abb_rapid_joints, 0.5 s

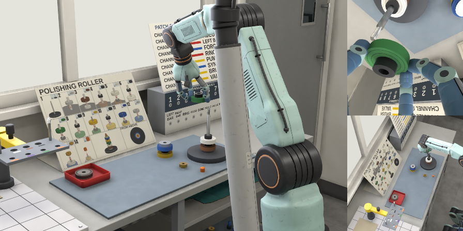R joints 12 17 80 -21 61 -24, 536 -206 1031, 15 -40 -91, 94 35 0, 37, tips 0 -58 151, 8 6 148, -9 7 148. Torso joints 163. Base. Camera -673 877 1457, 74 -61 -29, -64 -77 0
MoveAbsJ [12.5,16.5,79.8,-21.4,60.6,-23.8], vmax, fine, tool0;
g_MoveTo 36.8;
Set_thumb [0.0,-58.3,151.2];
Set_index [7.7,6.4,147.5];
Set_middle [-8.6,6.7,147.8];
Set_torso [163.2];
Set_base [0.0,0.0,0.0];

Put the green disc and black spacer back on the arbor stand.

MoveAbsJ [16.0,13.9,82.5,-20.1,59.5,-27.5], vmax, fine, tool0;
g_MoveTo 22.0;
Set_thumb [0.0,-44.5,151.4];
Set_index [4.1,-2.0,144.0];
Set_middle [-4.6,-1.7,144.2];
Set_base [0.1,0.0,0.0];
